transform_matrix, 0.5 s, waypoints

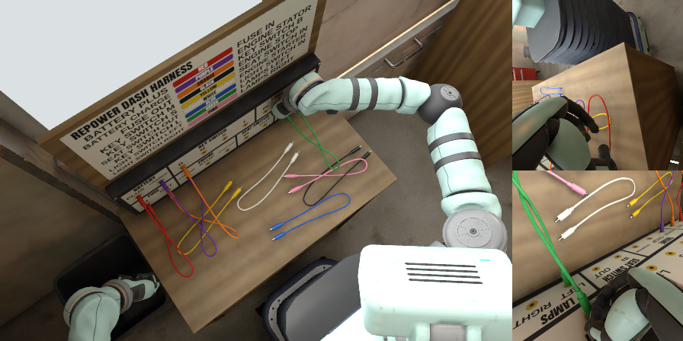R 600 -199 126, 54 -52 -66, 7 81 -58, 0, tips 15 34 88, 17 42 89, 6 38 52. L 445 344 143, 60 3 -80, 52 74 42, 10, tips 14 -23 90, 14 -56 91, 5 -36 63. Base. Camera 242 160 1075, 25 -18 -95, -60 -80 0
right matrix: -0.840 0.072 0.538 0.600 -0.264 0.812 -0.520 -0.199 -0.475 -0.579 -0.663 0.126; gripper: 0.000; thumb: 0.015 0.034 0.088; index: 0.017 0.042 0.089; middle: 0.006 0.038 0.052
left matrix: -0.604 0.523 0.601 0.445 0.670 0.742 0.028 0.344 -0.431 0.420 -0.799 0.143; gripper: 0.010; thumb: 0.014 -0.023 0.090; index: 0.014 -0.056 0.091; middle: 0.005 -0.036 0.063
base: 0.000 0.000 0.000

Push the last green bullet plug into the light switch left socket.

right matrix: -0.840 0.074 0.537 0.600 -0.262 0.812 -0.522 -0.199 -0.474 -0.580 -0.663 0.126; thumb: 0.018 0.049 0.080; index: 0.020 0.029 0.081; middle: 0.006 0.037 0.053
left matrix: -0.604 0.524 0.601 0.445 0.671 0.741 0.029 0.344 -0.430 0.421 -0.799 0.144; middle: 0.005 -0.037 0.063
